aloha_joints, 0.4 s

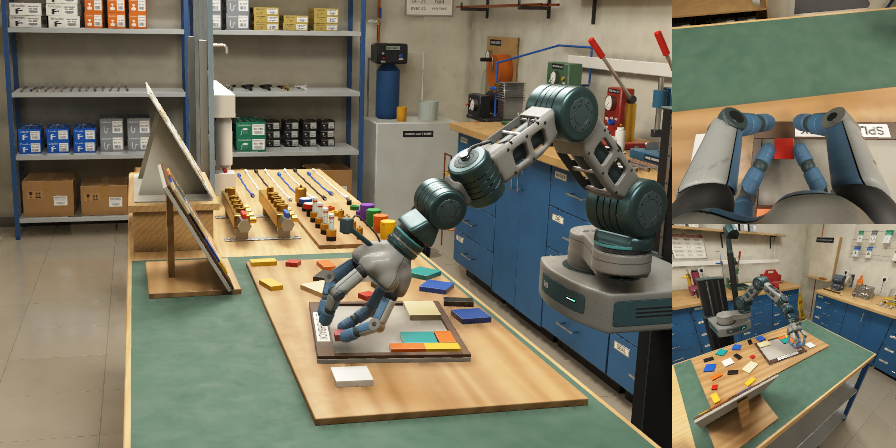R joints -73 53 38 89 18 16 153, 696 257 70, 64 -10 -77, -65 -61 -46, 42, tips 0 -29 158, 30 0 157, 0 31 158, -31 0 158. Torso joints 578. Base. Camera 1061 1698 563, -24 -95 -22, -97 24 1
[-1.266, 0.926, 0.672, 1.548, 0.322, 0.272, 2.665, 0.26, 0.000, -0.029, 0.158, 0.030, 0.000, 0.157, 0.000, 0.031, 0.158, -0.031, 0.000, 0.158, 0.578, 0.000, 0.000, 0.000]

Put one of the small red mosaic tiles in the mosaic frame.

[-1.265, 0.924, 0.673, 1.547, 0.324, 0.273, 2.666, 0.17, 0.000, -0.030, 0.158, 0.030, 0.000, 0.158, 0.000, 0.026, 0.156, -0.026, 0.000, 0.156, 0.578, 0.000, 0.000, 0.000]
